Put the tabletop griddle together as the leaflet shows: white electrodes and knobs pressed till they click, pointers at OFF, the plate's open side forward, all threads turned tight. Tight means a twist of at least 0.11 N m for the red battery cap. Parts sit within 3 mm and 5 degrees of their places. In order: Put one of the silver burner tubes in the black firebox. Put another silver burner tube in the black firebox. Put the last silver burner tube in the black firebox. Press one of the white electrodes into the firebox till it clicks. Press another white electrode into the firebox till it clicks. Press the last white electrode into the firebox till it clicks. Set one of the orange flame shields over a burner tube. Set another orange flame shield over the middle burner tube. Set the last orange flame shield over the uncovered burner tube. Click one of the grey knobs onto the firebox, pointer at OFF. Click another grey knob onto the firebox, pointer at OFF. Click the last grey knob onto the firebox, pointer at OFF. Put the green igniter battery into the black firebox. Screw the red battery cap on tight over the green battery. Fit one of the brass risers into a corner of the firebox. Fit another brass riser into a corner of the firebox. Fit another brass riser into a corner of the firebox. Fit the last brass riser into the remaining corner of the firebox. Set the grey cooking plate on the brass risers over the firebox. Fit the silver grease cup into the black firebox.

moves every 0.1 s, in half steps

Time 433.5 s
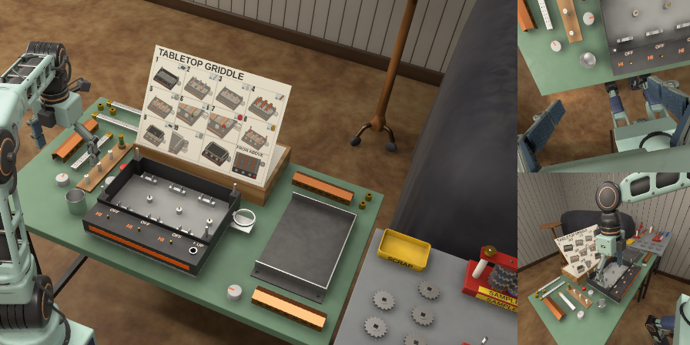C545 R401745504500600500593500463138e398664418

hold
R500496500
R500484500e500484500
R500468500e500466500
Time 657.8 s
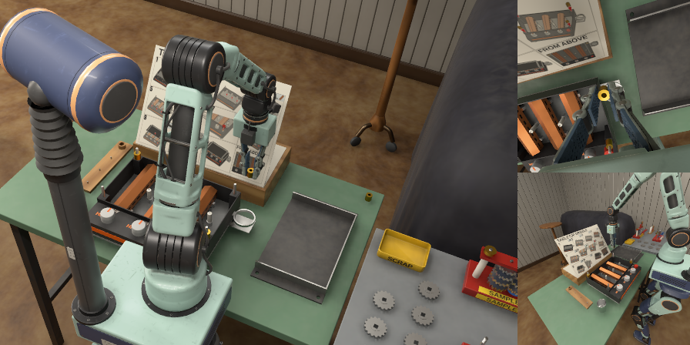C545 R512767522500600500591500459018e481644461

R452524493
R475524498
R489518499
hold
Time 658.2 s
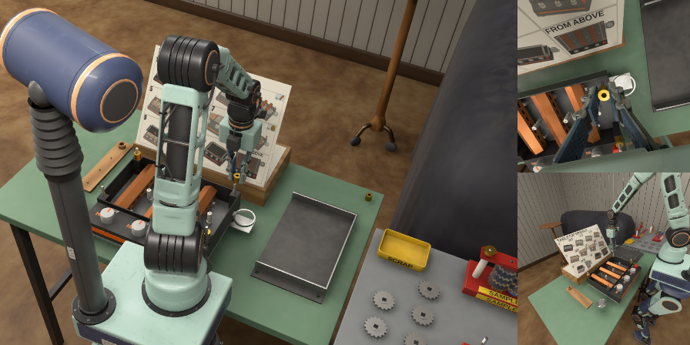C545 R505771521500600499591500459018e479644462

hold
hold
R500498500498500501500
R500494500493500504500
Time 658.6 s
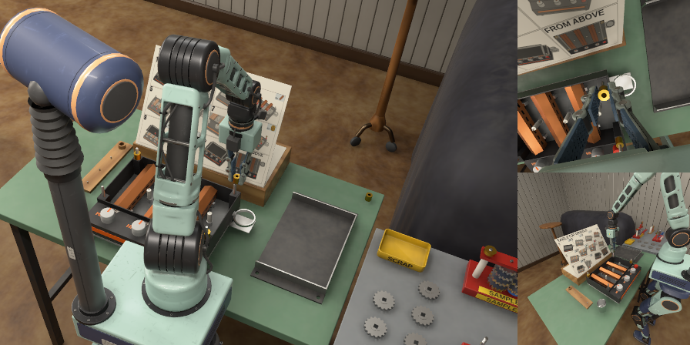C545 R505771521499600499591500459018e479644462

R498490501484500506500
R498490501476500509500
R498496501469500513500
R498500501465500514500
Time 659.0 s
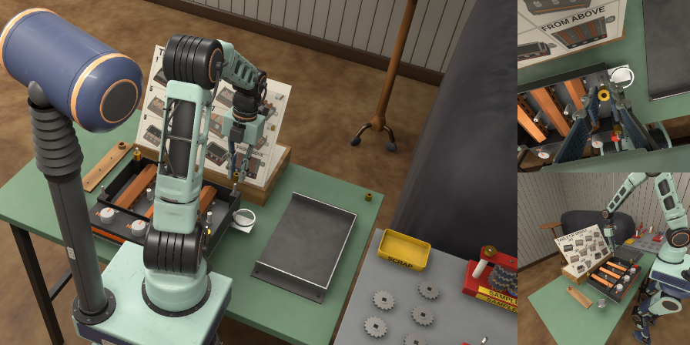C545 R505769521492598483591500459018e481648470

R498502501466500513500
R498504501472500510500
R498504501481500508500
R500504500490500506500
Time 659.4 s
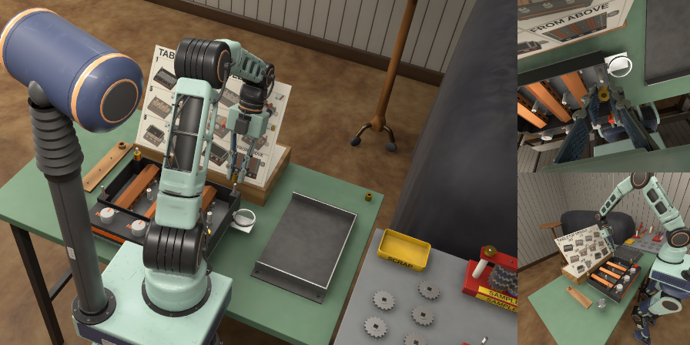C545 R505770522485591462591499460018e484657483

R499502498
hold
hold
hold
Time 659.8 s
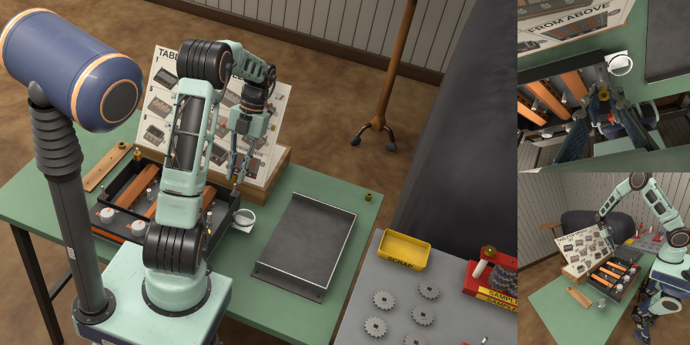C545 R504770522483591461591499460018e485658483

R500500500503500497500
R500500500507500496500
R500500500515500493500
R500502497524500491500
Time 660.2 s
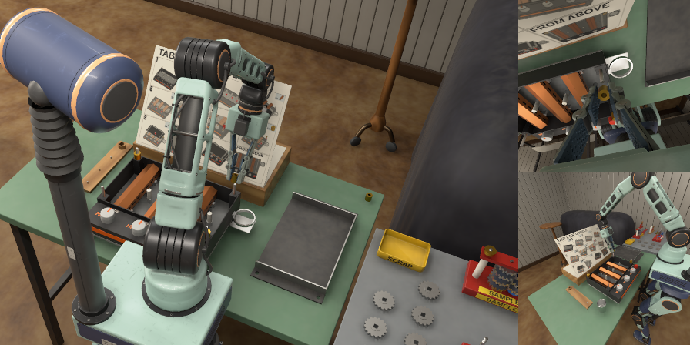C545 R504770522486593466591499459018e484656480

R500500497531500487500
R500500497535500486500
R499502498532500486500
R502504499527500488500
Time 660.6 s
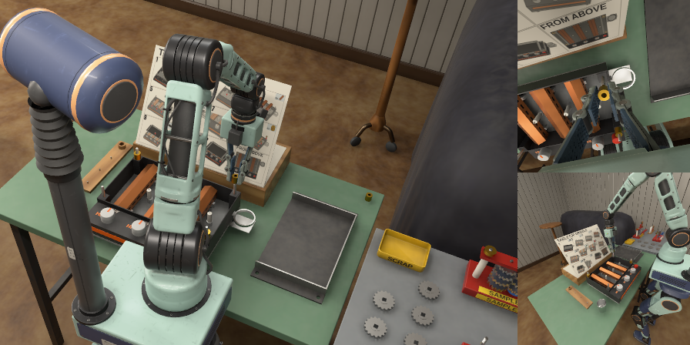C545 R504771521496599490591500459018e480646467

R500504500518500493500
R500502500512500495500
hold
hold
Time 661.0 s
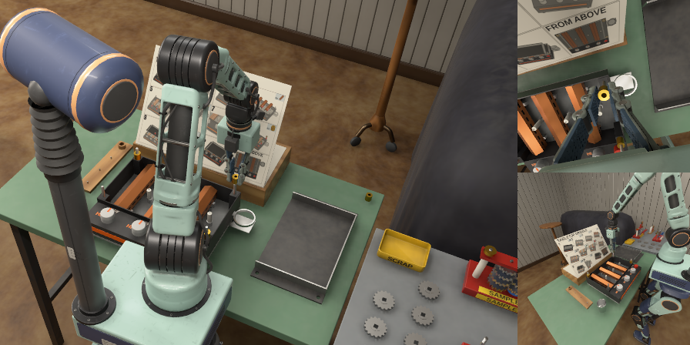C545 R504772521500600500591500459018e479644461

hold
R500502500
R500506500
R500508500
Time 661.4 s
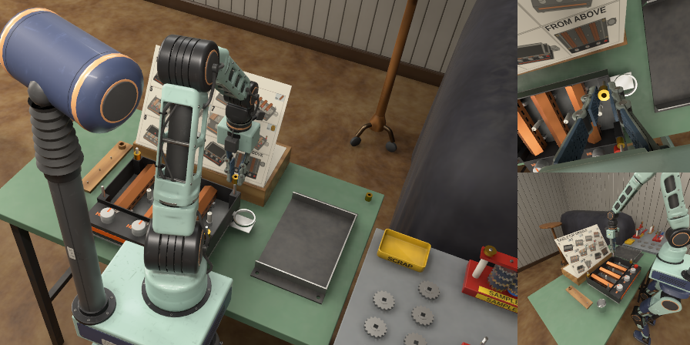C545 R504772521500600499591500459018e479644462

R500510500
R500510500
R500510500
R500510500
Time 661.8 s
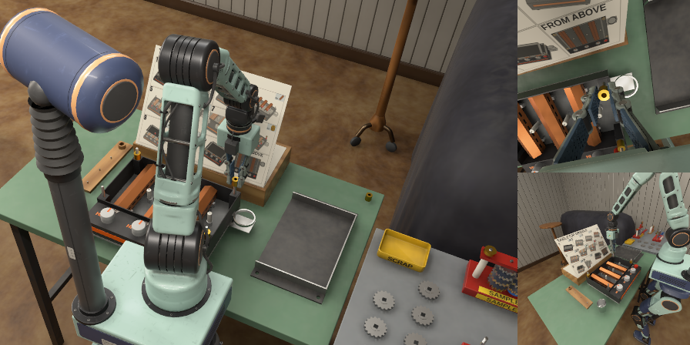C545 R504774521500600499591500459018e479645463

R500512500
R500512500
R500510500
R500510500
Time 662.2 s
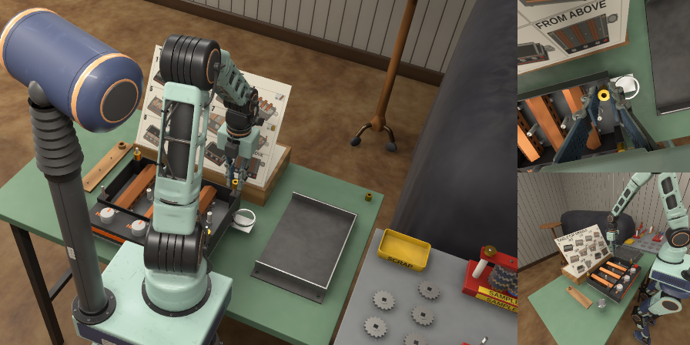C545 R505777521500600499591500459018e479645465

R500510500
R500510500
R500510500
R500510500
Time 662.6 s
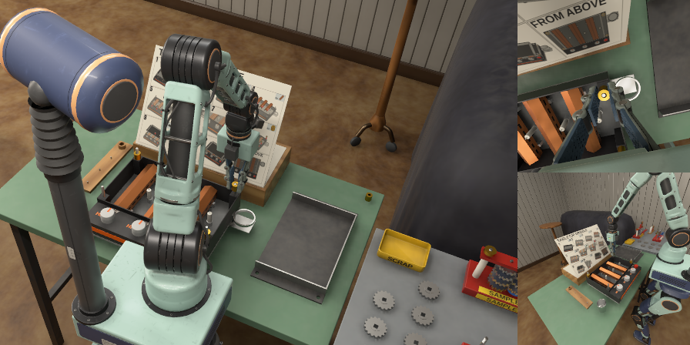C545 R505779521500600499591500459018e480646466

R500510500
R499510498
R499512498
R500512500
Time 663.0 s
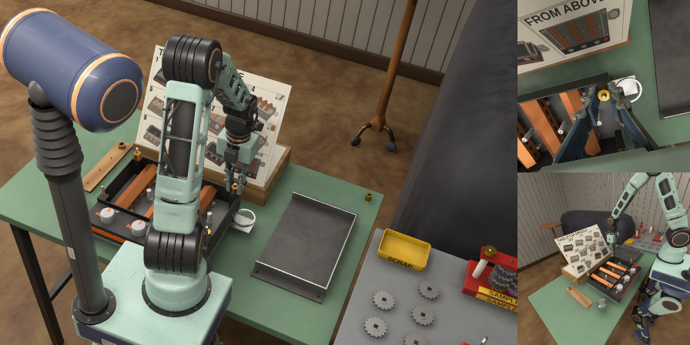C545 R504782521500600499591500459018e480647468

R500510500
R500508500
R500506500
hold
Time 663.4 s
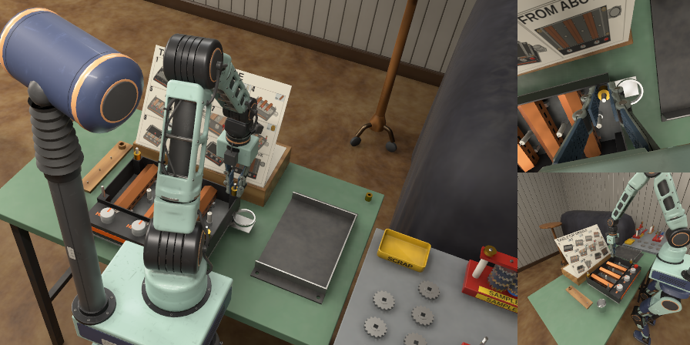C545 R504783521500600499591500459018e480648469

hold
hold
R500500500498500501512
hold
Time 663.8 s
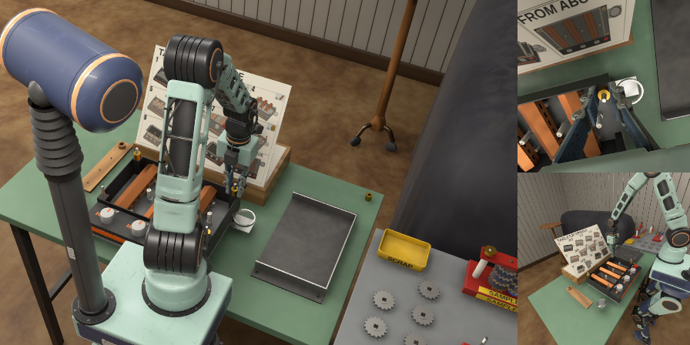C545 R504784521500600499591500459025e481648469

hold
hold
hold
hold
R500490500
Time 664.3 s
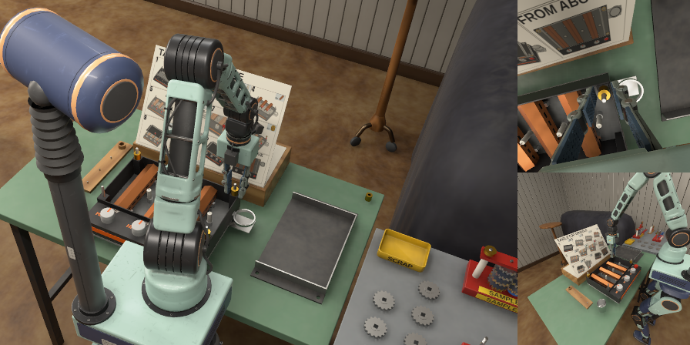C545 R504783521499600499591500459030e481648470

R500476500
R503456500
R507440499
R521440498502500499500
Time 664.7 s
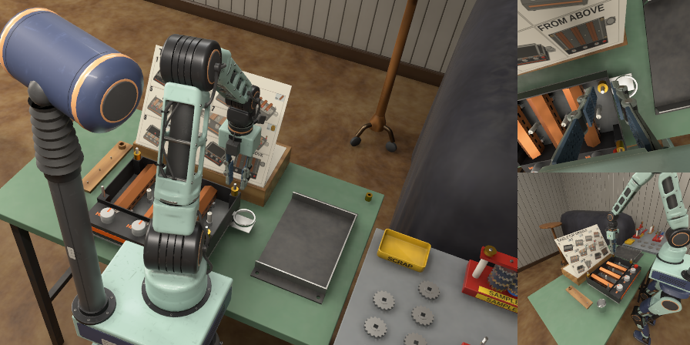C545 R506773521500600499591500459030e480645464

R539450496504500499510
R563476497504500499500
R585498499504500499500e519506510
R605516500506500498500
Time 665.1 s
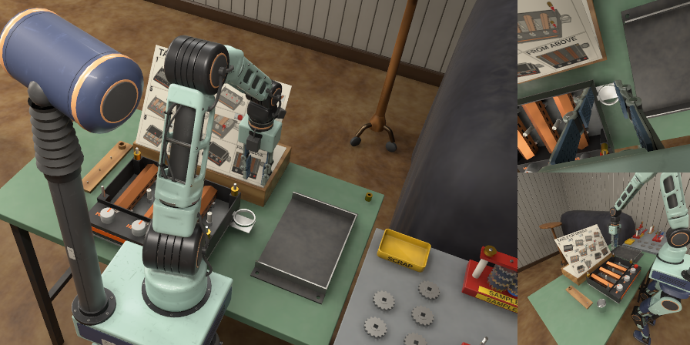C545 R520769520500600503591501459040e483644461

R616526501507500496500
R623530506507500496500
R624532511509500495500
R624532516509500495500
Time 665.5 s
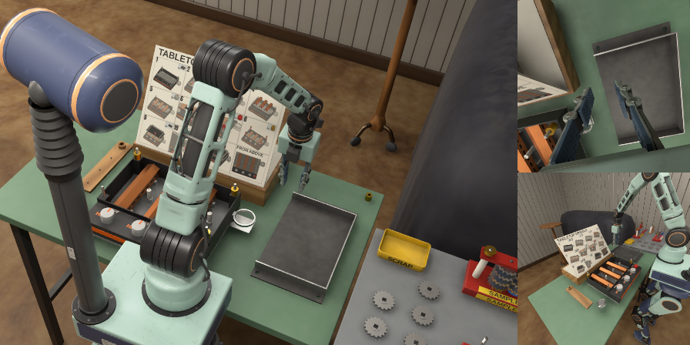C545 R547776522502600509591501459040e494650468

R619530520509500495500
R620530524508500494500
R619532530509500495500
R619532536509500495500
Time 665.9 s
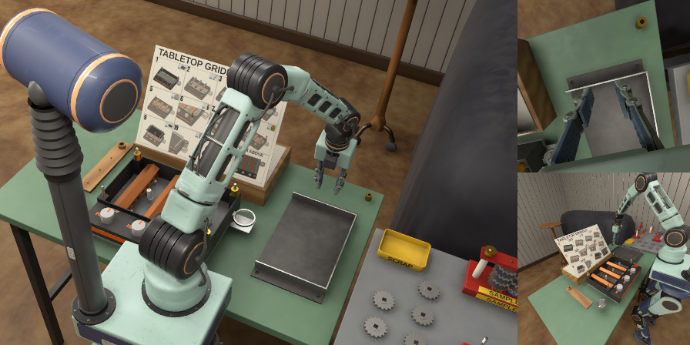C545 R573782528505599514591501460040e511660475

R616532538509502495500
R610530543510500494500
R603530544510500494500
R586526540
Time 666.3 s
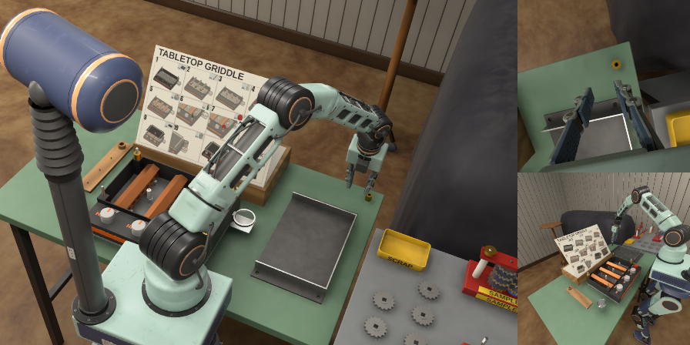C545 R597789536508598519591501460040e526676479

R568520534507500496500
R546514527
R527508517
R511502509
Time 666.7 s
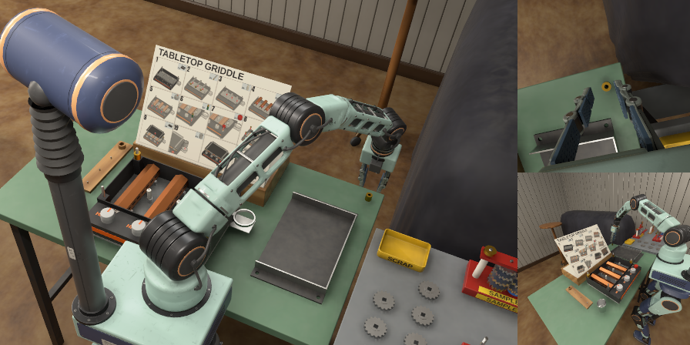C545 R605791541509597522592501460040e533687481

R503500503
hold
hold
hold
hold
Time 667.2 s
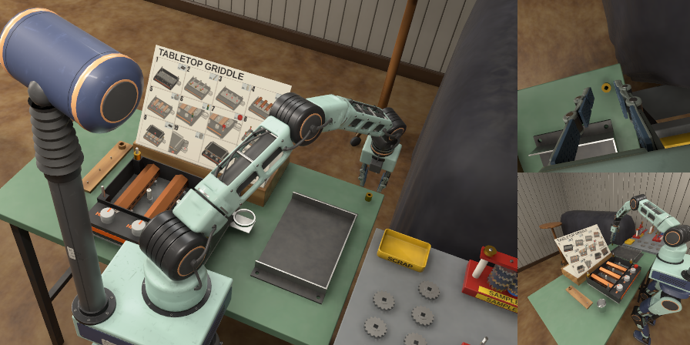C545 R606791541509597522592501460040e533687481

R500504500
R500510500
R503518500
R503526500
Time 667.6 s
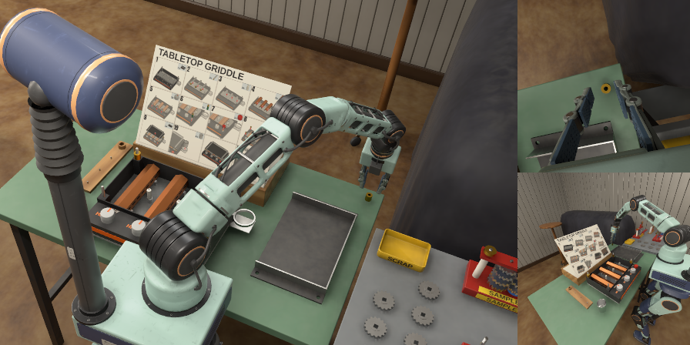C545 R606794541509597522592500460040e534688481

R503534500
R503540500
R501536502
R500530500502500499475
